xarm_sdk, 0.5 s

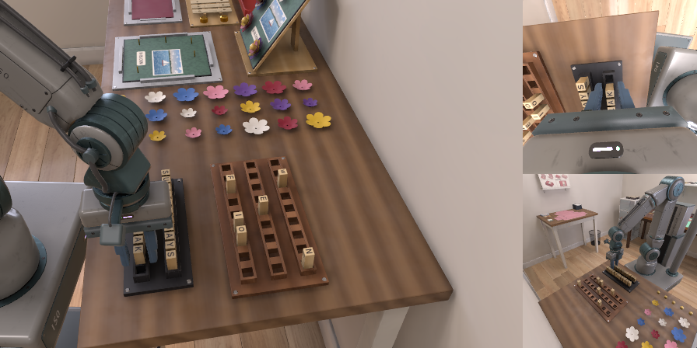R 328 -52 42, 1 0 -100, -98 -19 -1, 28. Camera 495 -490 611, 1 73 -68, 100 1 3
arm.set_servo_cartesian([328.4, -51.8, 41.5, -179.6, -0.2, -78.9])
arm.set_gripper_position(216)

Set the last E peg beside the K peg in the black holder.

arm.set_servo_cartesian([337.6, -46.8, 78.7, -179.5, -0.1, -78.9])
